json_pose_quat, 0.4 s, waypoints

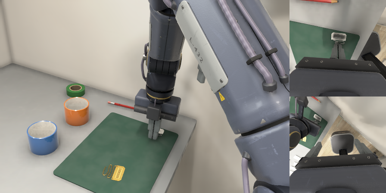R 442 61 211, 0 0 -100, 0 -100 0, 110. L 496 198 12, 0 0 -100, -58 -81 0, 2. Camera -31 448 486, 79 -32 -52, -32 -94 9
{"right": {"position": [0.442, 0.061, 0.211], "rotation": [0.001, 1.000, 0.000, -0.001], "gripper": 0.110}, "left": {"position": [0.496, 0.198, 0.012], "rotation": [0.001, -0.952, 0.306, -0.001], "gripper": 0.002}}

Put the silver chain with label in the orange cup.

{"right": {"position": [0.441, 0.062, 0.211], "rotation": [0.000, 1.000, 0.000, -0.001]}, "left": {"position": [0.496, 0.198, 0.022], "rotation": [-0.001, -0.952, 0.307, 0.001], "gripper": 0.000}}
